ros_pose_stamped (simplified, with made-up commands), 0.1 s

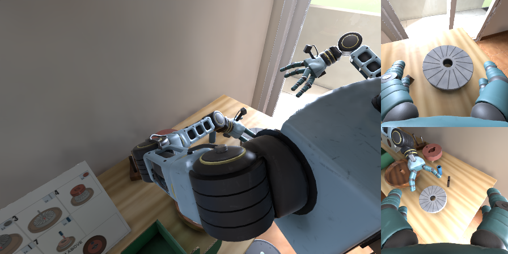R 486 -295 310, 30 67 -67, 89 -45 -5, 112, tips 19 -81 121, 19 81 121, -19 81 121, -19 -82 121. L 454 -122 129, 2 -83 -56, -100 -3 0, 112, tips 19 77 124, 19 -77 124, -19 -77 124, -19 77 124. Base. Camera -36 327 737, 69 -25 -68, -37 -93 -3
right_pose: {position: {x: 0.4856, y: -0.2950, z: 0.3103}, orientation: {x: -0.784, y: -0.471, z: -0.332, w: 0.230}}
right_gripper: {position: 0.1117}
right_thumb: {thumb_x: 0.0186, thumb_y: -0.0814, thumb_z: 0.1213}
right_index: {index_x: 0.0186, index_y: 0.0810, index_z: 0.1214}
right_middle: {middle_x: -0.0186, middle_y: 0.0810, middle_z: 0.1214}
right_ring: {ring_x: -0.0186, ring_y: -0.0818, ring_z: 0.1213}
left_pose: {position: {x: 0.4543, y: -0.1222, z: 0.1286}, orientation: {x: 0.635, y: -0.615, z: 0.335, w: 0.327}}
left_gripper: {position: 0.1117}
left_thumb: {thumb_x: 0.0186, thumb_y: 0.0772, thumb_z: 0.1242}
left_index: {index_x: 0.0186, index_y: -0.0774, index_z: 0.1244}
left_middle: {middle_x: -0.0186, middle_y: -0.0774, middle_z: 0.1244}
left_ring: {ring_x: -0.0186, ring_y: 0.0774, ring_z: 0.1244}
base: {forward: 0.0000, left: 0.0000, turn_left: 0.000}

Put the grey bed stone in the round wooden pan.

right_pose: {position: {x: 0.4727, y: -0.2787, z: 0.2456}, orientation: {x: -0.741, y: -0.530, z: -0.325, w: 0.254}}
right_thumb: {thumb_x: 0.0186, thumb_y: -0.0789, thumb_z: 0.1229}
right_index: {index_x: 0.0186, index_y: 0.0786, index_z: 0.1229}
right_middle: {middle_x: -0.0186, middle_y: 0.0786, middle_z: 0.1229}
right_ring: {ring_x: -0.0186, ring_y: -0.0795, ring_z: 0.1229}
left_pose: {position: {x: 0.4460, y: -0.1347, z: 0.1098}, orientation: {x: 0.628, y: -0.622, z: 0.330, w: 0.332}}
left_thumb: {thumb_x: 0.0186, thumb_y: 0.0779, thumb_z: 0.1246}
left_index: {index_x: 0.0186, index_y: -0.0778, index_z: 0.1242}
left_middle: {middle_x: -0.0186, middle_y: -0.0778, middle_z: 0.1242}
left_ring: {ring_x: -0.0186, ring_y: 0.0778, ring_z: 0.1242}
